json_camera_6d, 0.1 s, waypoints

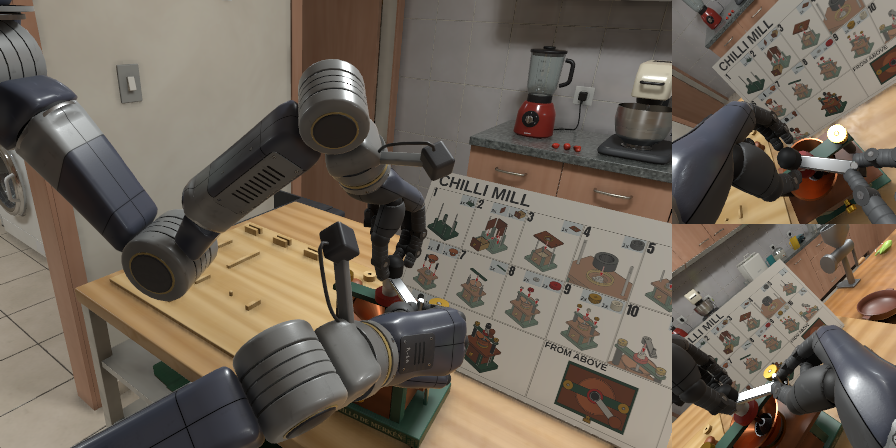R 95 99 557, 7 -4 100, 100 6 -7, 0, tips 16 39 124, 16 56 125, 7 45 62, -10 43 56, -22 42 51. L 73 49 620, -3 92 40, -62 30 -73, 32, tips 15 -23 125, 24 -71 125, 6 -71 125, -10 -40 65, -22 -39 58. Base. Camera 1392, 3 -92 -40
{"right": {"position": [0.095, 0.099, 0.557], "rotation": [0.061, -0.997, -0.043, 0.995, 0.064, -0.071], "gripper": 0.000, "thumb": [0.016, 0.039, 0.124], "index": [0.016, 0.056, 0.125], "middle": [0.007, 0.045, 0.062], "ring": [-0.010, 0.043, 0.056], "little": [-0.022, 0.042, 0.051]}, "left": {"position": [0.073, 0.049, 0.620], "rotation": [0.786, 0.267, -0.557, -0.617, 0.298, -0.728], "gripper": 0.032, "thumb": [0.015, -0.023, 0.125], "index": [0.024, -0.071, 0.125], "middle": [0.006, -0.071, 0.125], "ring": [-0.010, -0.040, 0.065], "little": [-0.022, -0.039, 0.058]}, "base": [0.000, 0.000, 0.000]}

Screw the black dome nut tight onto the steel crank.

{"right": {"position": [0.095, 0.105, 0.562], "rotation": [0.063, -0.998, -0.028, 0.996, 0.064, -0.068], "gripper": 0.001, "thumb": [0.010, 0.056, 0.117], "index": [0.020, 0.035, 0.115], "middle": [0.007, 0.045, 0.062], "ring": [-0.010, 0.043, 0.056], "little": [-0.021, 0.042, 0.051]}, "left": {"position": [0.074, 0.050, 0.620], "rotation": [0.782, 0.272, -0.561, -0.623, 0.293, -0.725], "gripper": 0.032, "thumb": [0.015, -0.023, 0.125], "index": [0.024, -0.070, 0.126], "middle": [0.006, -0.070, 0.125], "ring": [-0.010, -0.040, 0.066], "little": [-0.021, -0.040, 0.058]}, "base": [0.001, 0.000, -0.001]}
